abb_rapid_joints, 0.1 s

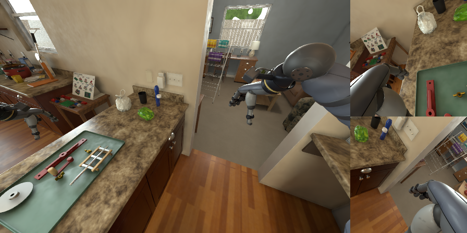R joints 85 69 -50 122 -102 98 -133, 465 -299 1257, 0 0 -100, 100 0 0, 96, tips 15 -12 123, 21 106 124, 4 106 125, -13 107 122, -28 104 102. L joints 85 70 -76 68 85 -60 -1, 618 549 1131, 3 0 -100, -100 -3 -3, 96, tips 15 13 123, 23 -106 124, 6 -107 125, -10 -40 67, -22 -39 61. Torso joints 787. Base. Camera 136 -11 1512, 79 -10 -61, -12 -99 0
T_ROB_R: MoveAbsJ [84.9,68.8,-49.7,121.9,-101.9,97.6,-132.8], vmax, fine, tool0;
T_ROB_R: g_MoveTo 96.0;
T_ROB_R: Set_thumb [14.9,-12.0,123.1];
T_ROB_R: Set_index [21.1,105.7,124.2];
T_ROB_R: Set_middle [4.0,106.3,125.3];
T_ROB_R: Set_ring [-12.5,106.7,121.6];
T_ROB_R: Set_little [-28.1,104.4,102.2];
T_ROB_L: MoveAbsJ [84.9,69.7,-75.6,67.9,85.4,-59.7,-0.7], vmax, fine, tool0;
T_ROB_L: g_MoveTo 96.0;
T_ROB_L: Set_thumb [15.4,12.9,122.7];
T_ROB_L: Set_index [23.2,-106.2,124.0];
T_ROB_L: Set_middle [6.3,-106.7,125.4];
T_ROB_L: Set_ring [-9.8,-40.4,66.6];
T_ROB_L: Set_little [-21.6,-38.7,60.8];
Set_torso [787.3];
Set_base [0.0,0.0,0.0];

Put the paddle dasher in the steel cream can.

T_ROB_L: MoveAbsJ [84.7,70.4,-75.6,69.2,85.3,-59.8,0.7], vmax, fine, tool0;
T_ROB_L: g_MoveTo 95.0;
T_ROB_L: Set_thumb [15.4,4.9,124.7];
T_ROB_L: Set_index [23.2,-96.2,126.0];
T_ROB_L: Set_middle [6.3,-100.7,125.4];
T_ROB_L: Set_ring [-10.1,-40.0,66.6];
T_ROB_L: Set_little [-20.7,-38.7,60.1];
Set_base [0.2,0.0,0.0];
